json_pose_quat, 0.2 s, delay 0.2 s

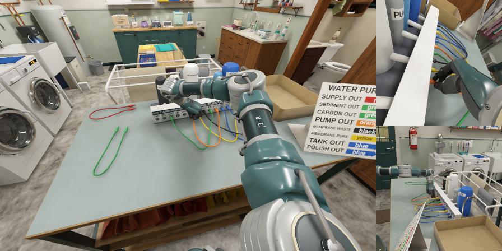R 579 -418 899, 12 -9 -99, -59 -80 0, 0, tips 15 39 125, 26 53 126, 5 55 127, -10 43 56, -22 41 51. Base. Head -36 43. Camera 120 -53 1380, 59 -43 -68, -59 -81 0
{"arm": {"position": [0.579, -0.418, 0.899], "rotation": [0.024, 0.947, -0.312, 0.073], "gripper": 0.000, "thumb": [0.015, 0.039, 0.125], "index": [0.026, 0.053, 0.126], "middle": [0.005, 0.055, 0.127], "ring": [-0.010, 0.043, 0.056], "little": [-0.022, 0.041, 0.051]}, "base": [0.000, 0.000, 0.000], "head": [-0.627, 0.749]}

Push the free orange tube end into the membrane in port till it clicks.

{"arm": {"position": [0.582, -0.417, 0.898], "rotation": [0.024, 0.944, -0.320, 0.072], "thumb": [0.017, 0.054, 0.118], "index": [0.023, 0.048, 0.123], "middle": [0.005, 0.050, 0.122], "ring": [-0.010, 0.041, 0.059], "little": [-0.022, 0.041, 0.054]}}
